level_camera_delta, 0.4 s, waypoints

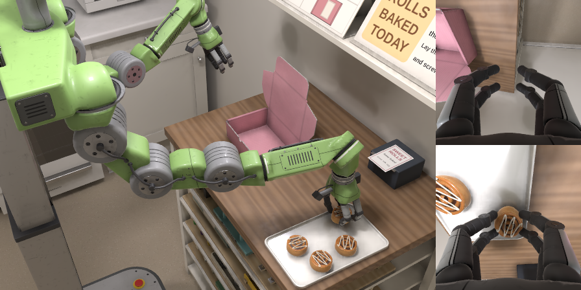R 314 1079 960, 11 99 5, -43 0 90, 35, tips 18 -26 147, 18 26 147, -18 27 147, -18 -26 146. L -13 941 1544, 40 92 -3, -42 20 88, 30, tips 19 23 146, 18 -23 147, -18 -23 146, -18 23 147. Base. Camera 1973, -2 65 76, 100 3 0

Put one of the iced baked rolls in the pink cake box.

R493462515500500500496t500502499i500499500m500498500r500501500 L500500500t500500500i500500500m500501500r500499499 B500500500
